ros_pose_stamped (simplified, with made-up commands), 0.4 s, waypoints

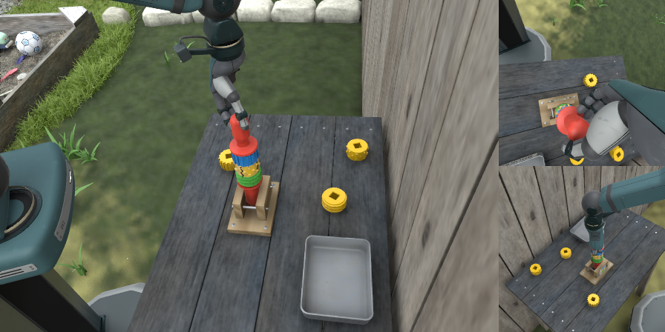R 530 27 1042, 15 -58 -80, -20 77 -60, 50, tips 15 14 124, 21 79 125, 4 79 125. Camera 481 -560 1533, 7 69 -72, 97 -22 -12
pose: {position: {x: 0.5297, y: 0.0274, z: 1.0423}, orientation: {x: -0.121, y: 0.941, z: -0.315, w: 0.039}}
gripper: {position: 0.0496}
thumb: {thumb_x: 0.0147, thumb_y: 0.0141, thumb_z: 0.1240}
index: {index_x: 0.0214, index_y: 0.0786, index_z: 0.1250}
middle: {middle_x: 0.0041, middle_y: 0.0787, middle_z: 0.1246}

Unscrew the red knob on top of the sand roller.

pose: {position: {x: 0.5320, y: 0.0270, z: 1.0422}, orientation: {x: 0.328, y: 0.890, z: -0.297, w: -0.111}}
gripper: {position: 0.0494}
thumb: {thumb_x: 0.0147, thumb_y: 0.0145, thumb_z: 0.1240}
index: {index_x: 0.0214, index_y: 0.0785, index_z: 0.1250}
middle: {middle_x: 0.0041, middle_y: 0.0788, middle_z: 0.1246}
